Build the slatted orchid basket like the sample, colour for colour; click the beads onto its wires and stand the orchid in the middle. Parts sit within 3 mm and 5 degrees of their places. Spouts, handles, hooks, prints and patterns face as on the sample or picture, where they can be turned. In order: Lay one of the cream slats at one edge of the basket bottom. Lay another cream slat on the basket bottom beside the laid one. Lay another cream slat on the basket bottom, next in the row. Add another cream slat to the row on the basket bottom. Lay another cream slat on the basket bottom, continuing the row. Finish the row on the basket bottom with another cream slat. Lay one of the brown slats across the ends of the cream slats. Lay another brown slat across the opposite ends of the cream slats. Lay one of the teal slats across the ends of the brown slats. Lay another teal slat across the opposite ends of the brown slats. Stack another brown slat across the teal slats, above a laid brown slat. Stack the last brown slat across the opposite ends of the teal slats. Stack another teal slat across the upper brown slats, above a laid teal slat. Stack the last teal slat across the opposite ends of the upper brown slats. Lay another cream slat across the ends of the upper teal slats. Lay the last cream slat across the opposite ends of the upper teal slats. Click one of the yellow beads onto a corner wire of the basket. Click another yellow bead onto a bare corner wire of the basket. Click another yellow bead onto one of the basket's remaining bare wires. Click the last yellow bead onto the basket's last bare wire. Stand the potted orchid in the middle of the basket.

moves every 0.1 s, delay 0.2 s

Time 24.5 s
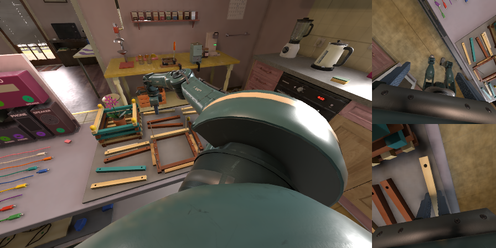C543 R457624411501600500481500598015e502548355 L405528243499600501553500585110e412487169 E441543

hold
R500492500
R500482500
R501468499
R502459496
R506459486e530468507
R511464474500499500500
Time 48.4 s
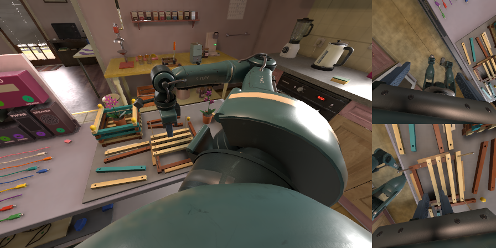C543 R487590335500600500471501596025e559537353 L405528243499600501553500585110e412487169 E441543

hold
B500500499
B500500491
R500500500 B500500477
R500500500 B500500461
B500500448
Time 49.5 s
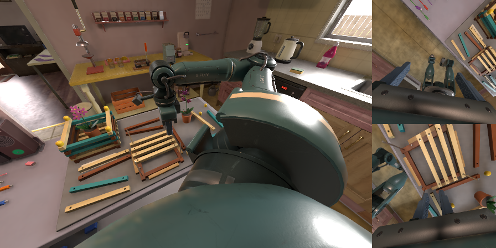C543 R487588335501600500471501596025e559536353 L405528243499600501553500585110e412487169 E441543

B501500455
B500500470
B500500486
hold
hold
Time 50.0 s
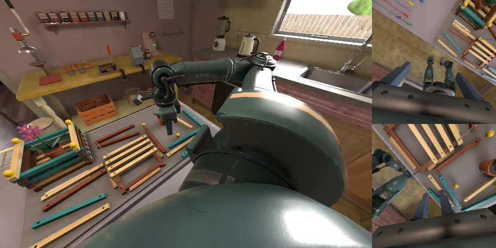C543 R487588335501600499471501596025e559536352 L405528243499600500553500585110e412487169 E441543

hold
hold
hold
E514500
E541500
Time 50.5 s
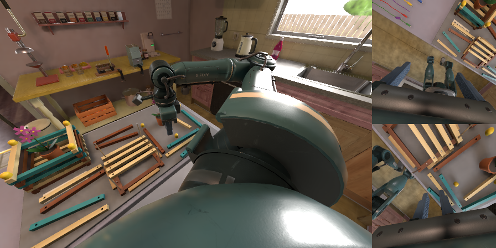C543 R486588335501600500471501596025e559536353 L405528243499600501553500585110e412487169 E441543

E572500
E591500
E590500
E567500
hold
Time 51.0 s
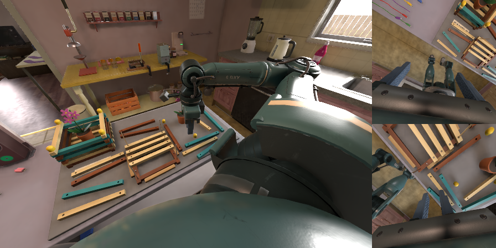C543 R512588336500600499495501600025e587536335 L411528266499600501572500570110e399487193 E455543

hold
hold
hold
hold
hold
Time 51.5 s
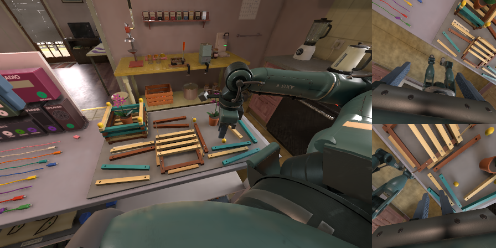C543 R536588330500600499518501598025e609536313 L421528286499600501586500551110e393487217 E469543

R501501500500499500511
R504507501500496500500
R508516501500493500500
R513526502500488500500
R517533503500483500500
R519536504500482500500
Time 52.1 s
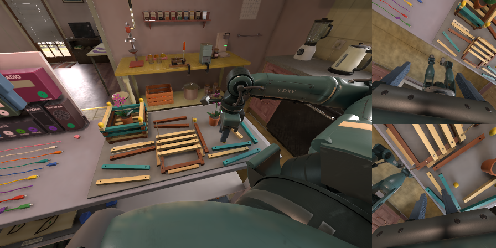C543 R539593331500600499510501599036e610538311 L421528286500600501586500551110e393487217 E469543

R519536504500482500500
R515529503501486500500
R511520502501490500500
R505509501500495500500
R501503500
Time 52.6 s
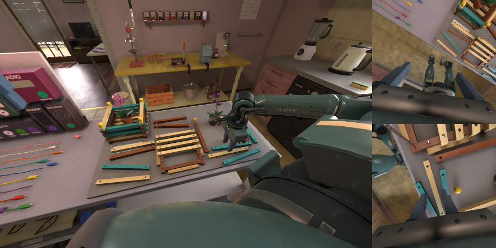C543 R548610332500600499480501598036e615541303 L421528286500600501586500551110e393487217 E469543

hold
hold
R500505500500500500489
R500511500
R500514500
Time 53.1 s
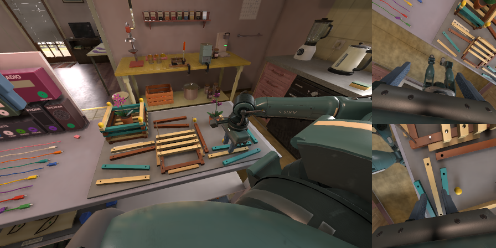C543 R549612332500600499478501597036e616542303 L421528286500600501586500551110e393487217 E469543

R500514500
R500515499
R500515500
R500514500
R500512500
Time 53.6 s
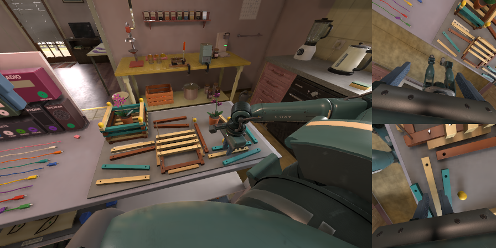C543 R549620332500600499478501597025e615541305 L421528286499600501586500551110e393487217 E469543

R500507500
R500503500
hold
R500500500500500500475
hold
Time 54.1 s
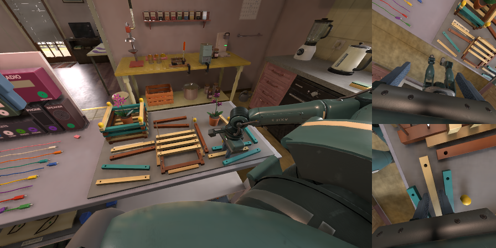C543 R549624332500600499478501597025e613541307 L421528286499600501586500551110e393487217 E469543

hold
hold
hold
hold
R500493500
R499484501
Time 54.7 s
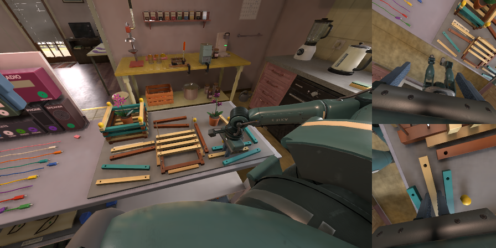C543 R549624332500600499478501597015e613541307 L421528286499600501586500551110e393487217 E469543

R494473504
R487468507
R475473514
R465484521
R459493524e464487541 Le500500500
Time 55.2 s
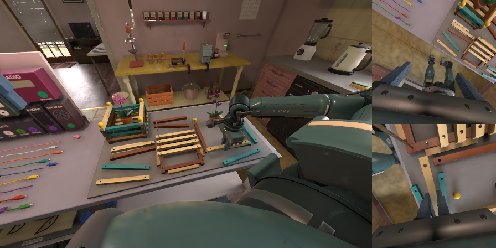C543 R545613335500600499478501597015e613541307 L421528286499600501586500551110e393487217 E469543

R457498522
R454500514
R453501503
R454501491
R458501480
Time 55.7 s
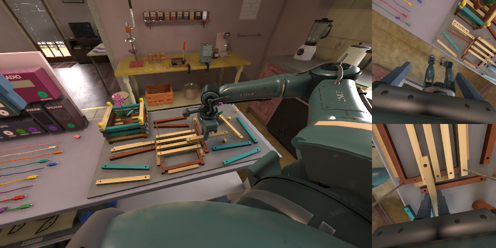C543 R522610345501600499478501597015e594535327 L421528286499600501586500551110e393487217 E469543

R462501471
R465501466e465496513
R470503467 Le500500500
R474506471
R484511482
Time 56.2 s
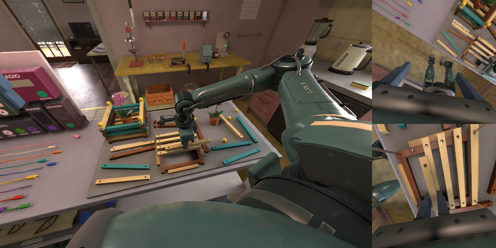C543 R500610332501600500478500597015e573532338 L421527286499600501586500551110e394487217 E469543

R494514493
R499509499
R500503500
hold
R500500500
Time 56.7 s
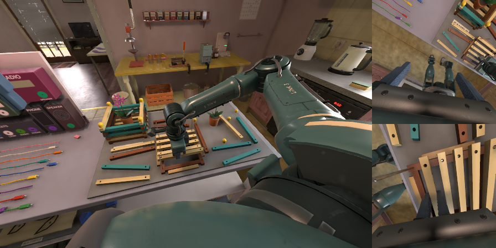C543 R494616325501600500478501597015e563535340 L421528286499600501586500551110e393487217 E469543

R500501500
R500504500
R500507500
R500508500
R500507500
R500504500
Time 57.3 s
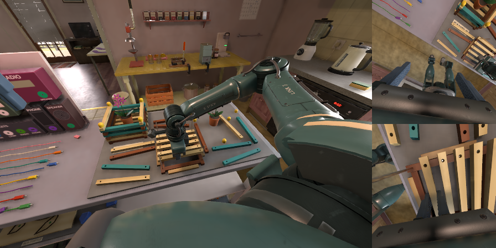C543 R494618325501600500478501597015e563536341 L421528286499600501586500551110e393487217 E469543

hold
hold
R500502500
R500505500
hold
hold
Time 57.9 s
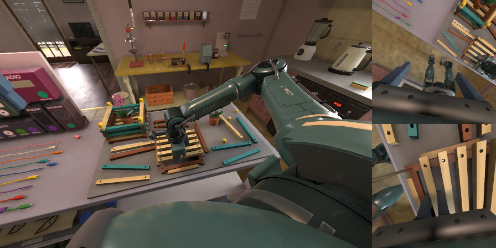C543 R494619325501600500478500597015e562537341 L421528286499600501586500551110e393487217 E469543

hold
R500500500500500500510
hold
hold
hold
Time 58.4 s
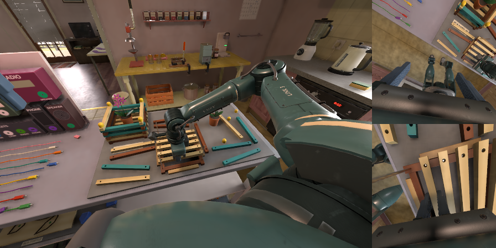C543 R494620325501600500478500597020e562537341 L421528286499600501586500551110e393487217 E469543

R499497500
R499490500
R494482501501500500511
R484476505
R471480508502500500500
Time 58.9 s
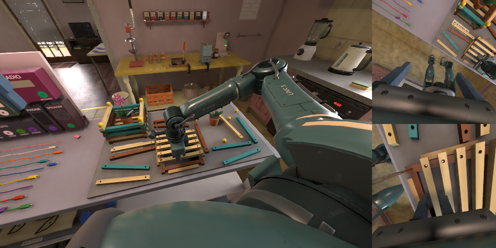C543 R494618325501600500478500597026e562537341 L421528286499600501586500551110e393487217 E469543

R461490511502500500500
R455497513503499501500
R453500513503499501500
R453501513503500501500
R454502513503500501500
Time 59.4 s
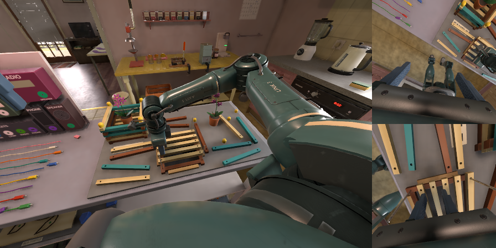C543 R478611330500600503477497597036e548534342 L421528286499600501586500551110e393487217 E469543

R453501513503499501500
R453501513503499501500
R455501513503499502500
R459501512503499502500
R466501510503500501500
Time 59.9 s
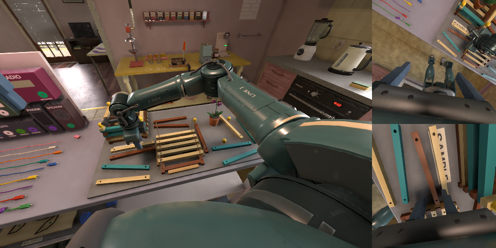C543 R450612338499600509476491597036e525537338 L421528286499600501586500551110e393487217 E469543

R475501508
R486500505502500501500
hold
hold
hold
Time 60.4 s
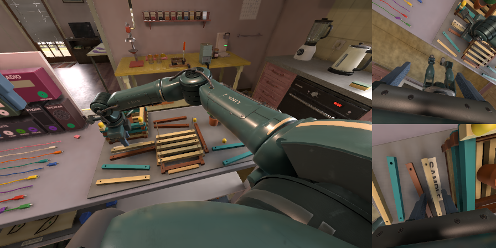C543 R436612342498599512476487596036e510539332 L421528286499600501586500551110e394487217 E469543

hold
R500506500
R500512500
R500518500
R500519500
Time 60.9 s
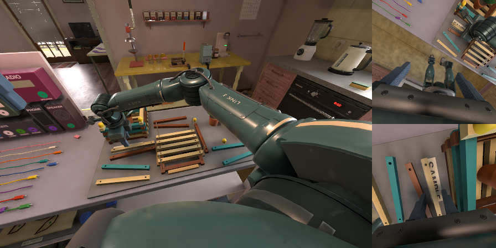C543 R436613342498599513476487596036e510540332 L421528286499600501586500551110e393487217 E469543

R500517500
R500514500
R500512500
R500510500
R500506500
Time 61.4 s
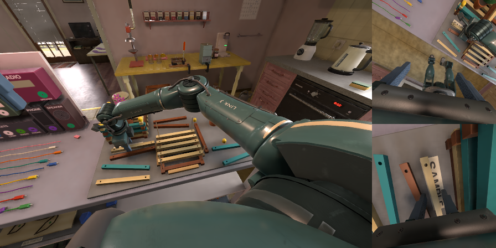C543 R436622342498599513476487596036e509545331 L421528286499600501586500551110e393487217 E469543

hold
hold
R500500500500500500464
hold
hold
hold
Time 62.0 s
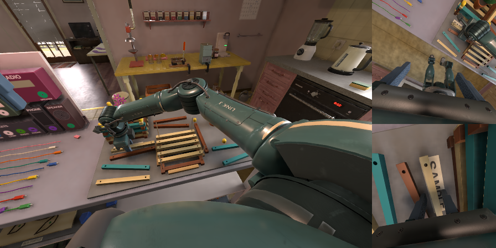C543 R436624342498599513476487596032e509546331 L421528286499600501586500551110e393487217 E469543

hold
hold
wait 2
R500492500
R500482500
R504469498
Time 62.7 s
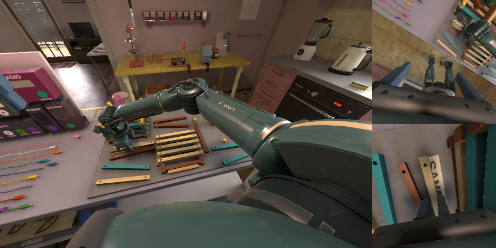C543 R436624342498599513476487596015e509546331 L421528286499600501586500551110e393487217 E469543

R511461496499500499500
R520459492498500499500e523472511
R530464488e528472512
R539471485498500499500
R544478482497501499500
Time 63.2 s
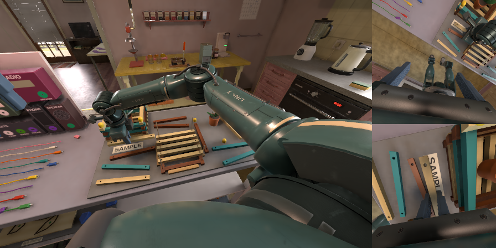C543 R440608340498599512476488596015e515536334 L421528286500600501586500551110e393487217 E469543

R547484481496501499500
R547486481496501499500
R548487481496501498500
R547487481497500498500
R547487481497500499500
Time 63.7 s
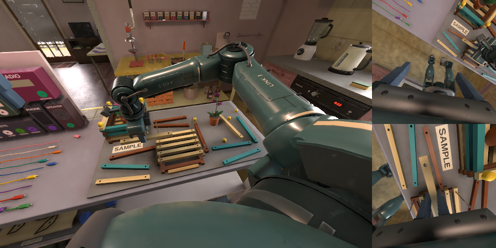C543 R463595331498600507477493597015e537526340 L421528286500600501586500551110e394487217 E469543

R547487480497501499500
R545489481497501498500e541494496
R541493484497500498500e537496494
R527503489498500499500
R512512495
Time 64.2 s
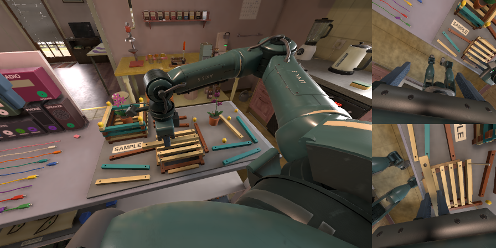C543 R488588320500600502478498597015e560523339 L421528286500600501586500551110e393487217 E469543

R503510499
R501504500
hold
hold
R499504500499500500500
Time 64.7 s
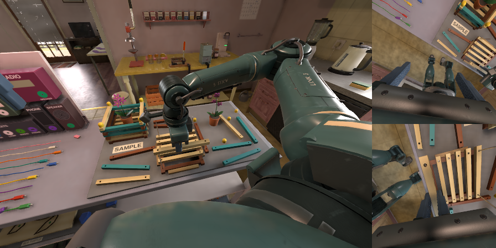C543 R496591317501600500478500597015e567525338 L421528286500600501586500551110e394487217 E469543

R499507500
R499508500
R500507500
hold
R500502500
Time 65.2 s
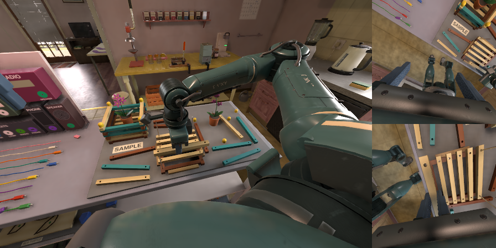C543 R496593317501600499478501597015e566526339 L421528286499600501586500551110e393487217 E469543

hold
R500500500
R500500500
R500506500
R500513500
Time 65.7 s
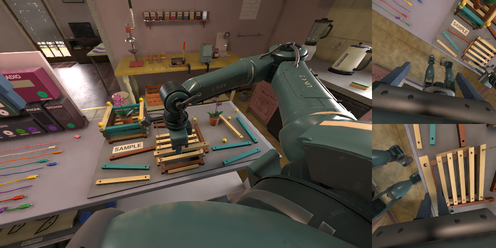C543 R496595317501600499478501597015e566527339 L421528286499600501586500551110e393487217 E469543

R500522500
R500530500
R500534500
R500533500e493513502
R500530500
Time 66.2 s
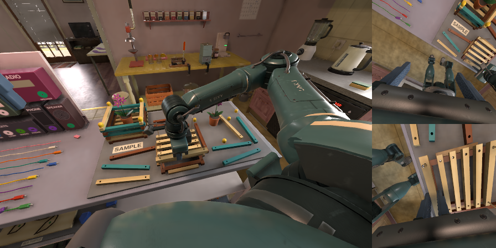C543 R496606317501600499478501597015e565532340 L421528286499600501586500551110e393487217 E469543

R500525500
R500518500
R500512500
hold
hold
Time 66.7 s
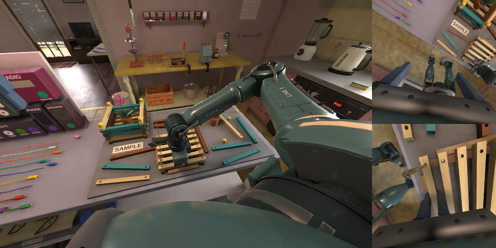C543 R496620317501600499477501597015e562539341 L421528286499600501586500551110e393487217 E469543

R500500500
hold
R500500500500500500510
hold
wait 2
R500499500
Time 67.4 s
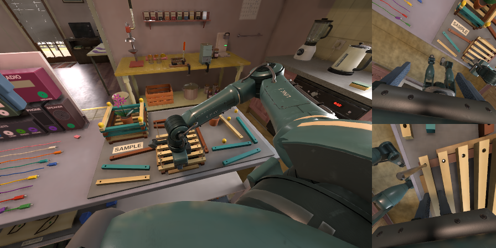C543 R496621317501600499477501597020e562539341 L421528286500600501586500551110e393487217 E469543

R500493500
R499485503500501500511
R496478513
R493477525500502500500
R490486537500504500500
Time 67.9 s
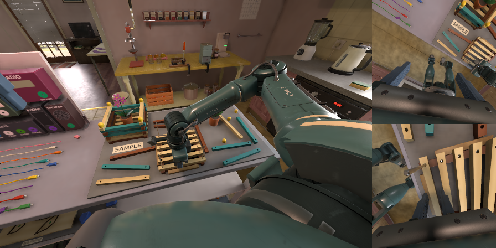C543 R496616318501600499478501598032e563538341 L421528286499600501586500551110e393487217 E469543

R487495545500504500500
R486500548500504500500e490498502
R486501549500504500500 Le500500500
R486502548501504500500e484500502
R487502548501505500500e483502502
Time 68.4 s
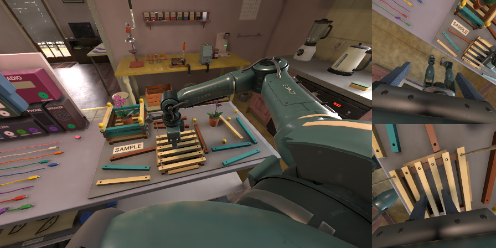C543 R490612340501600499485501599036e562536341 L421530286499600501586500551110e393488217 E469543

R486500549501505500500
R487502547500504500500
R487501545500504500500
R488501541501504500500
R491501532
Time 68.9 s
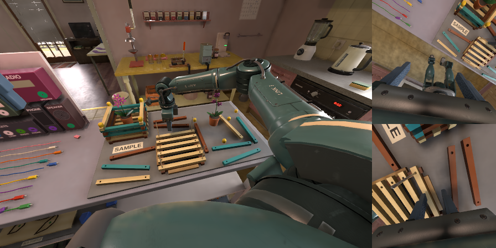C543 R483612367501600499493501600036e551537342 L421528286499600501586500551110e393487217 E469543

R495501521501502500500
R497500510
hold
hold
R501501500
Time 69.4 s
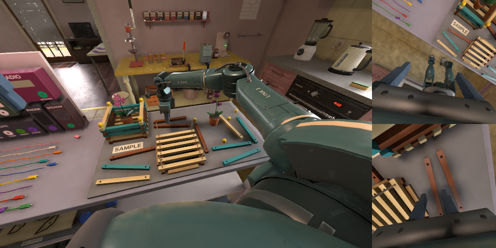C543 R479612379502600500497500600036e541540342 L421528286499600501586500551110e393487217 E469543

hold
hold
R500505500
R500511500
R500517500
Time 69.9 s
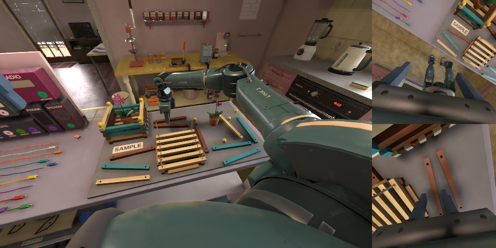C543 R479612379501600500497500600036e541540342 L421528286499600501586500551110e393487217 E469543

R500520500
R500517500
R499514500
R499512500
R500510500
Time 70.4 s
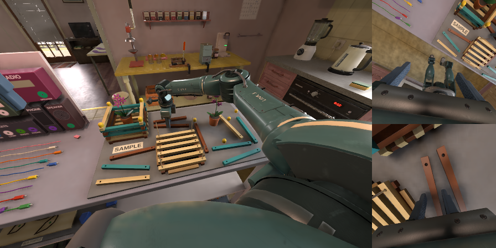C543 R479621379502600500497500600036e540544341 L421528286499600501586500551110e393487217 E469543

R501506500
hold
R500500500
R500500500500500500464
hold
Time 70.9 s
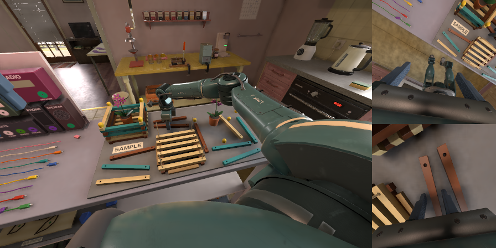C543 R479625379502600500497500600036e539546341 L421528286499600501586500551110e393487217 E469543

R500500500
hold
hold
hold
hold
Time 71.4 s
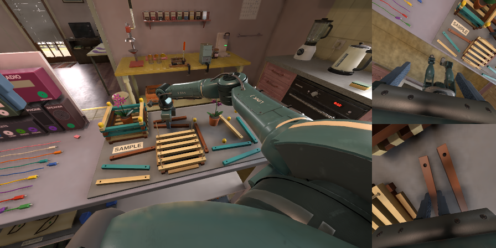C543 R479625379502600500497500600015e539546341 L421528286499600501586500551110e393487217 E469543

hold
R500492500
R500482500
R499470498500502501500
R499462494500505500500
R499458489500510500500
R499460485500515500500e510475500
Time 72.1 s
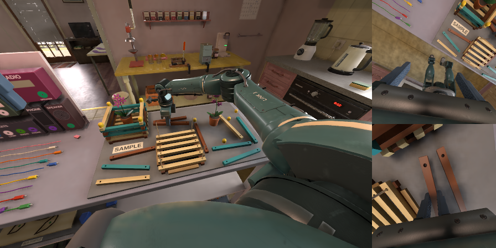C543 R479619379501600500497500600015e541543342 L421528286500600501586500551110e393487217 E469543

R498467483499517500500
R498474482499518499500
R497481481499518499500
R497485481500518500500
R498488481500518500500
